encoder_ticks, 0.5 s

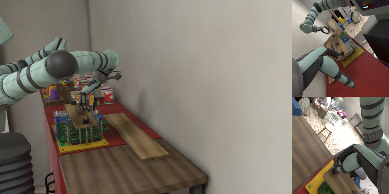R joints 116 83 -101 103 -103 145 -15, 380 -318 171, 1 -1 -100, -100 0 -1, 12, tips 13 27 105, 18 52 105, 4 51 105. L joints 76 65 -34 106 152 -105 -1, 433 156 206, 0 0 -100, 11 99 0, 81, tips 13 10 103, 18 -89 104, 3 -89 106. Torso joints 222. Base. Camera -54 -1397 506, 52 82 -25, 84 -54 -2
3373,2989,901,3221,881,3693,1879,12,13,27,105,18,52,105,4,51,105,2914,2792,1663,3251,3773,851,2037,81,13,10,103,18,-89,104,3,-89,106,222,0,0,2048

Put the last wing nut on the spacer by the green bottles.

3272,2985,1010,3263,1024,3553,2154,0,14,36,102,17,46,103,4,47,104,2913,2792,1663,3251,3773,851,2037,81,13,10,104,18,-89,104,3,-89,105,222,0,0,2048
